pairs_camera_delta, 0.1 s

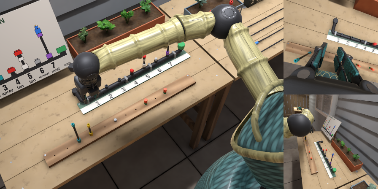R -202 -2 1166, -14 37 92, 83 -46 31, 32. Camera 1159, 0 -57 -82

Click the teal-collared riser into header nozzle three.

position x=-27 y=+31 z=-31 rotation rx=+0.0 ry=-0.1 rz=-0.1
